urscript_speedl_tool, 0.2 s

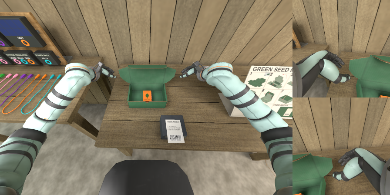R 203 356 437, -62 71 34, 49 1 87, 29, tips 12 18 104, 17 60 105, 4 60 105. L -187 359 437, 61 71 34, 49 -1 -87, 31, tips 13 -18 105, 18 -61 105, 3 -61 105. Base. Head 0 44. Camera 558, 0 80 61, 100 0 0

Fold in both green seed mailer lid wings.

speedl(in_tool([0.040, 0.179, 0.028, 0.59, 0.01, -0.59]), a=5) # right
rq_move(161) # right
set_thumb([0.000, 0.000, 0.000]) # right
set_index([0.000, 0.000, 0.000]) # right
set_middle([0.000, 0.000, 0.000]) # right
speedl(in_tool([0.041, -0.185, 0.024, -0.60, 0.02, 0.60]), a=5) # left
rq_move(158) # left
set_thumb([0.000, 0.000, 0.000]) # left
set_index([0.000, 0.000, 0.000]) # left
set_middle([0.000, 0.000, 0.000]) # left
set_base([0.000, 0.000, 0.00])
set_head([0.00, 0.00])
